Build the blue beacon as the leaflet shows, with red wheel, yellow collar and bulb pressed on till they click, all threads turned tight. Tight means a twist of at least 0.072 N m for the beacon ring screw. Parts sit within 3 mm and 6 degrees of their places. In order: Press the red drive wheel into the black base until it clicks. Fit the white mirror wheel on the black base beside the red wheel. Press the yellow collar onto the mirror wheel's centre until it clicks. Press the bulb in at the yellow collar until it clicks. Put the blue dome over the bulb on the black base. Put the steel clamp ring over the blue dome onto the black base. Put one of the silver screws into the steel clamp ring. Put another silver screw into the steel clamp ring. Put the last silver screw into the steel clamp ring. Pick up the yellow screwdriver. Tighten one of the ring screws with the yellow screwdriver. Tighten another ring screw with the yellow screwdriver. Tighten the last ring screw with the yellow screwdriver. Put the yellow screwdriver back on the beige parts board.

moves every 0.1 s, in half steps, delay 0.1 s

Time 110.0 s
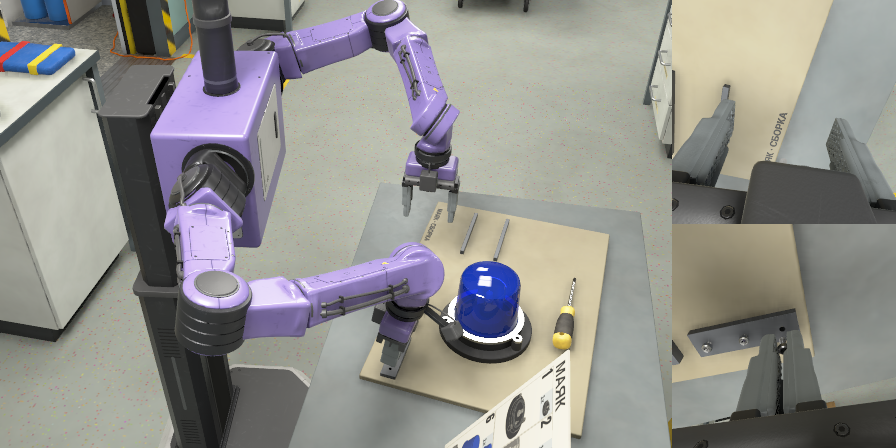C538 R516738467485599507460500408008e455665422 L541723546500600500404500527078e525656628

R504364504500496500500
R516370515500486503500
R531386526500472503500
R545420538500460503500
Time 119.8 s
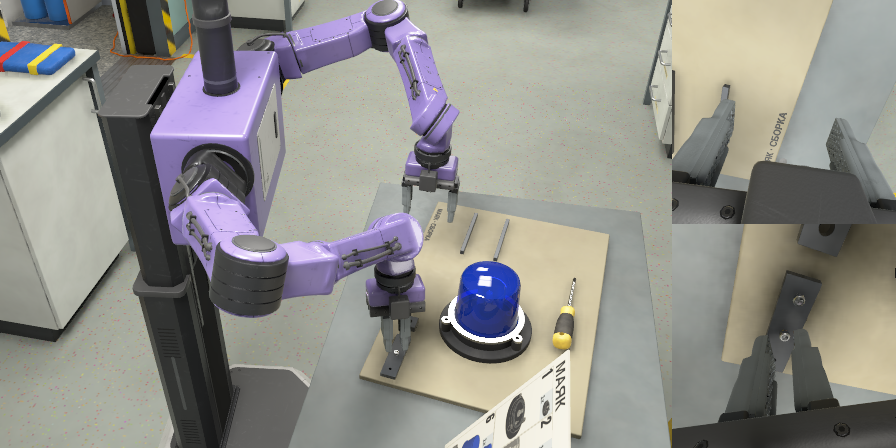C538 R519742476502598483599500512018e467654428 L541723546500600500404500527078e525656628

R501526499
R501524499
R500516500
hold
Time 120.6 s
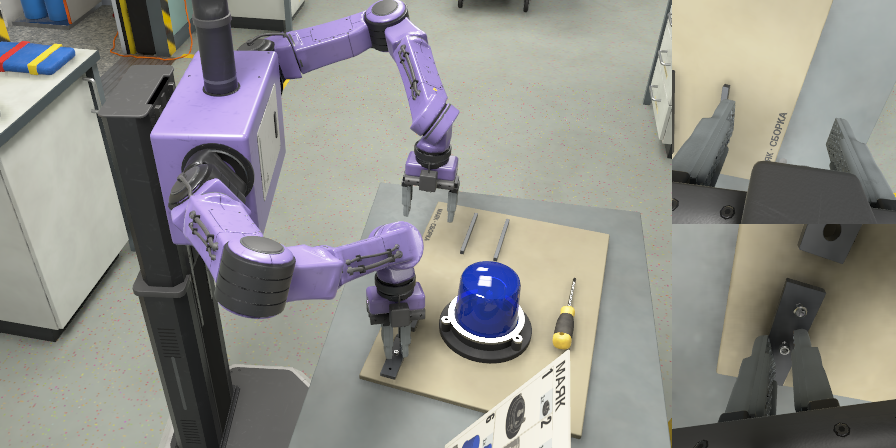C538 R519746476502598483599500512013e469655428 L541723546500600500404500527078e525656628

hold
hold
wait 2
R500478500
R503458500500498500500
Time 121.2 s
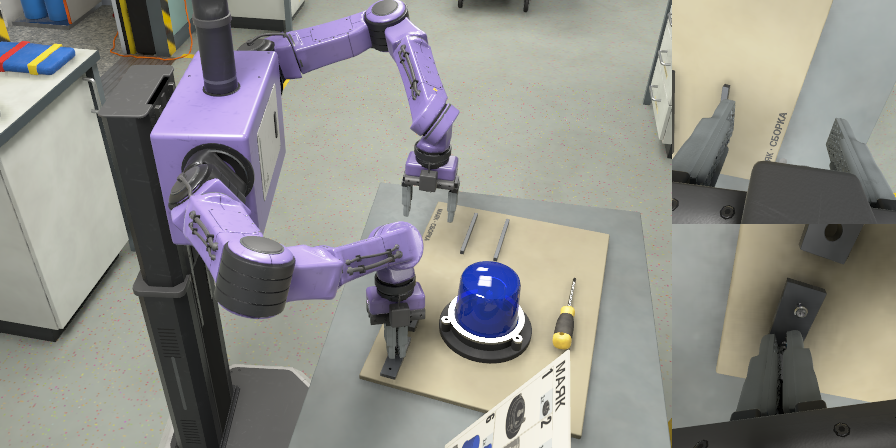C538 R519746476502598483599500513008e469655428 L541723546500600500404500527078e525656628

R510448505500486500500
R516452509500470500500
R526464514500450500500
R534472520500436500500
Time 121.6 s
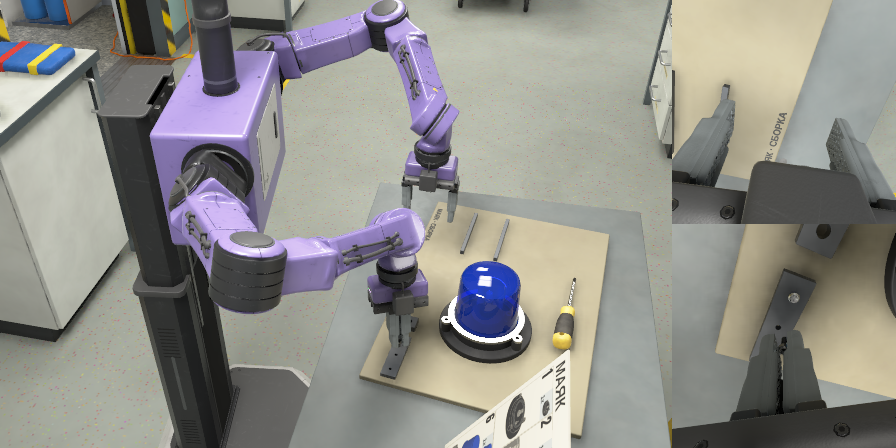C538 R522738477504599483597500525008e467652428 L541722546500600500404500527078e525656628

R541478522500426500500e515486511
R544480525500420500500
R545482527500418500500
R545482527501416499500
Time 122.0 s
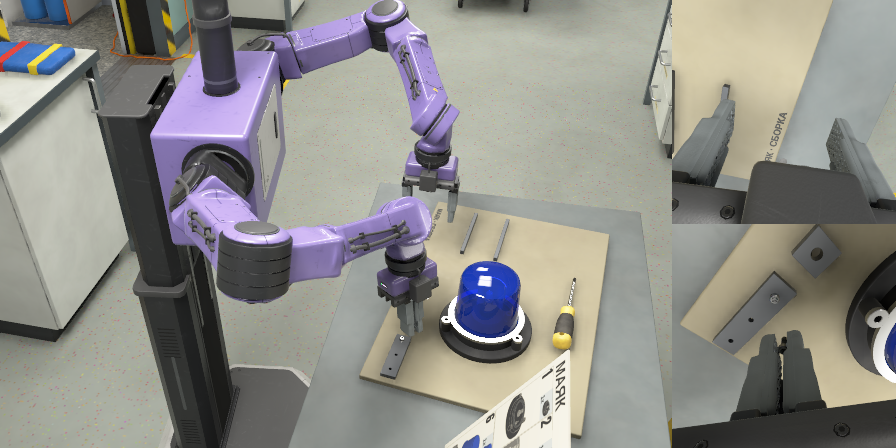C538 R527735480510599486581501558008e469650430 L541723546500600500404500527078e525656628

R545482527501414499500
R545482527501414499500
R545482527500414500500
R544482528500416500500
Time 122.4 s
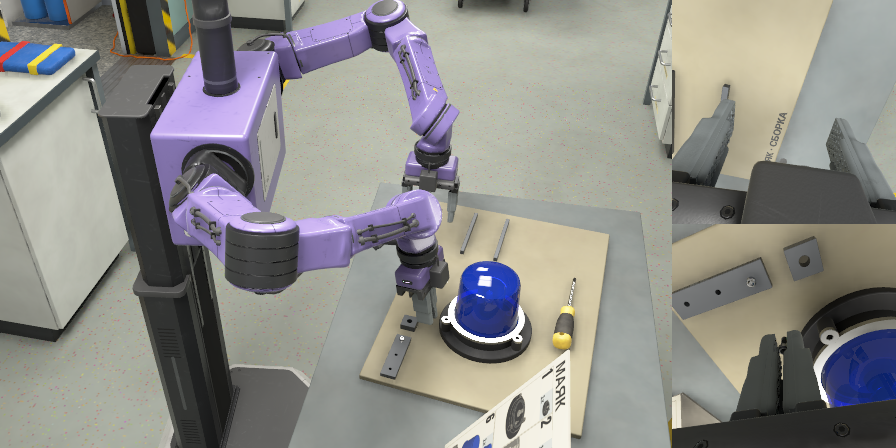C538 R536732484515599493541500591008e472647432 L541723546500600500404500527078e525656628

R541482528499422499500
R537486523500428500500
R530496519500440500500
R523510514501454499500
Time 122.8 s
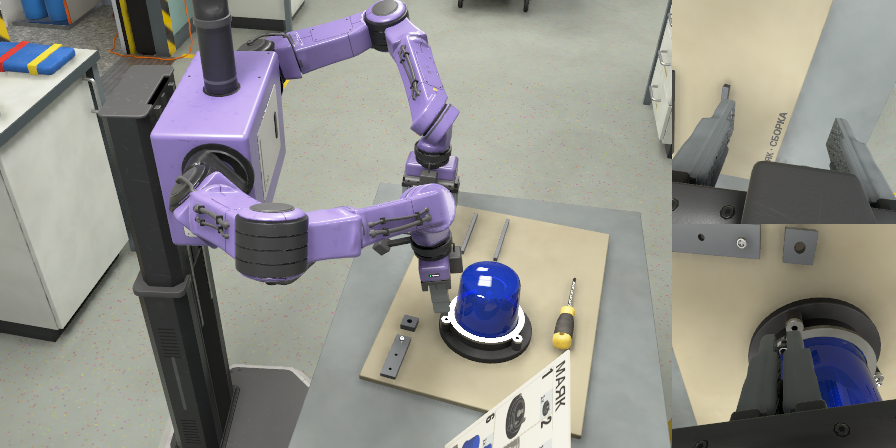C538 R541729488517599499505500600008e475646434 L541723546500600500404500527078e525656628

R514522509501470499500
R507528505
R503524503
hold
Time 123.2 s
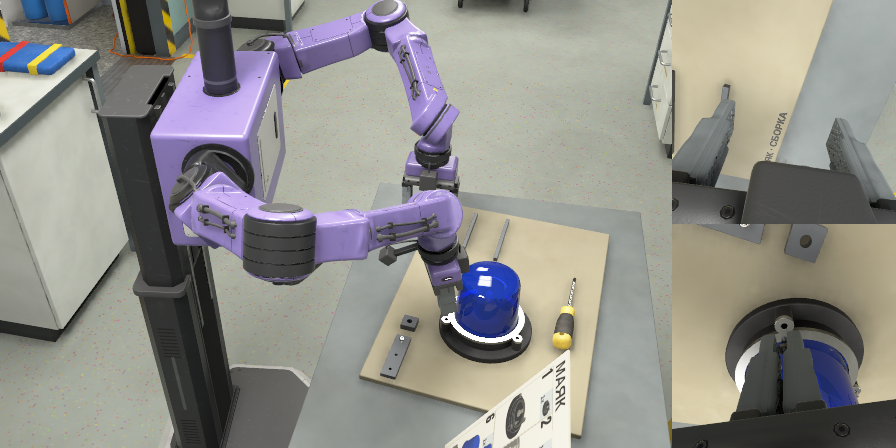C538 R544733489517598502488500599008e477647435 L541723546500600500404500527078e525656628

hold
hold
hold
R497506500
R497512500
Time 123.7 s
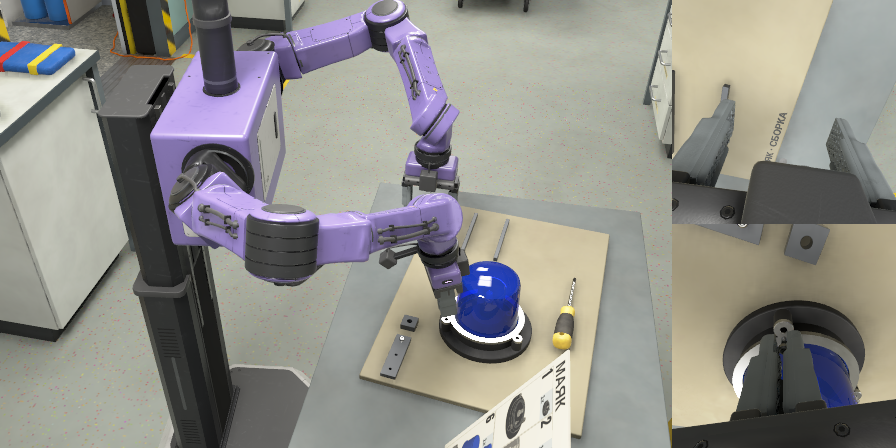C538 R544734490517598502488500599008e478647435 L541723546500600500404500527078e525656628

R497516500
R499516501
R500512500
R500510500
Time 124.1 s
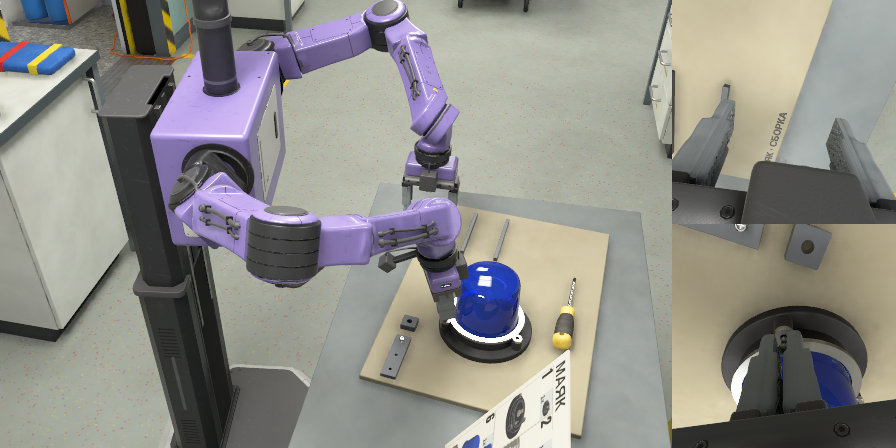C538 R543736490517598502488500599008e478648435 L541723546500600500404500527078e525656628

hold
R500504500
hold
hold
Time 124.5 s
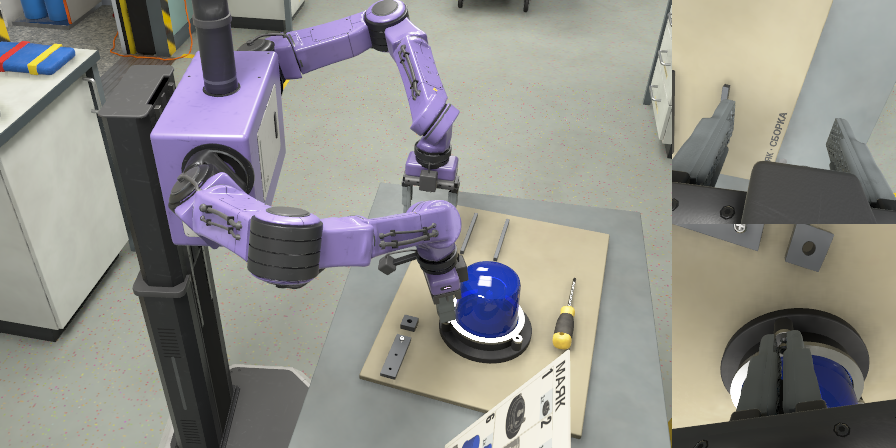C538 R543737490517598502488500599008e479648435 L541723546500600500404500527078e525656628

hold
R501502501
R501504501
R501506501
R500508500
R500506500
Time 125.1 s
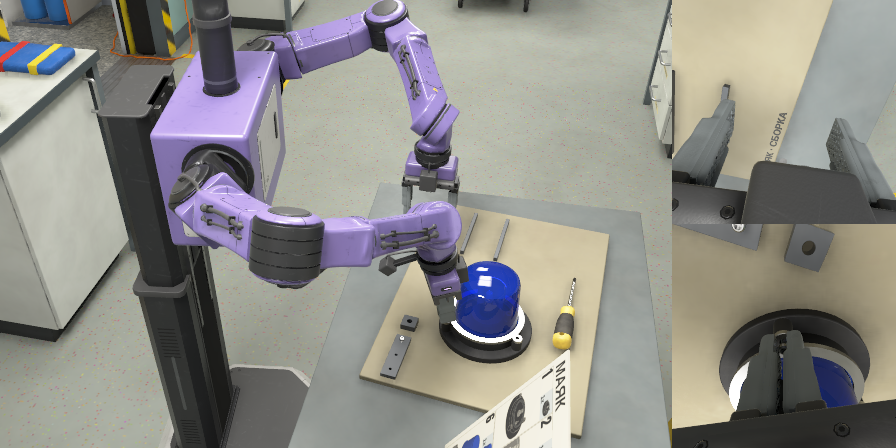C538 R544738490517598502488500599008e479649436 L541723546500600500404500527078e525656628

hold
hold
hold
R500500500500500500510
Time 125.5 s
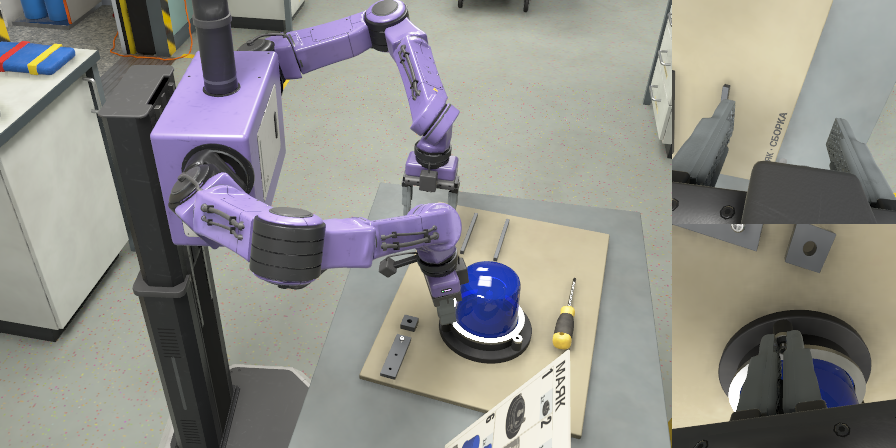C538 R544739490517598502488500599008e479649436 L541723546500600500404500527078e525656628

hold
hold
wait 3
R494480500500502500500
R489464499500508500500
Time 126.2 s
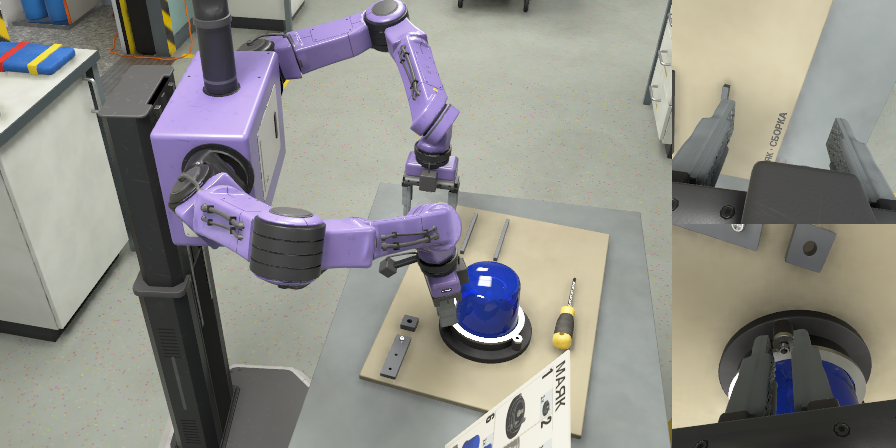C538 R544739490517598502488500599018e479649436 L541723546500600500404500527078e525656628

R485464498500520500500
R480478496500534500500
R476494492499550501500
R472502490499562501500
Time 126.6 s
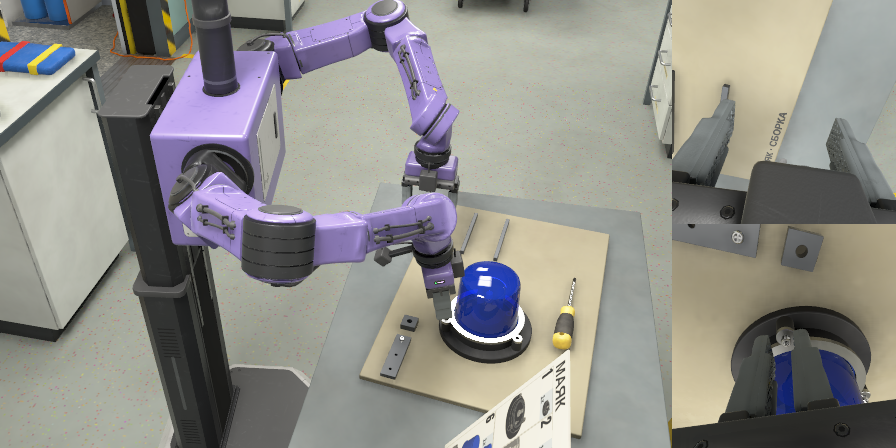C538 R541734489518598500500500600018e477647435 L541722546500600500404500527078e525656628

R471506488500572500500e495506494
R467508490500578500500
R464510490500582500500
R462510488500584500500
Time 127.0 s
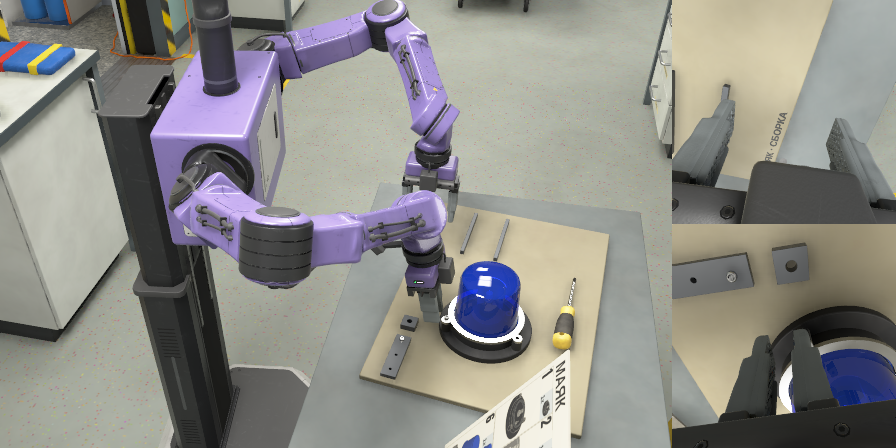C538 R536735488516598493538500592018e476648434 L541722546500600500404500527078e525656628

R462508488500584500500
R462508488500584500500
R462508488500584500500
R462508491500582500500
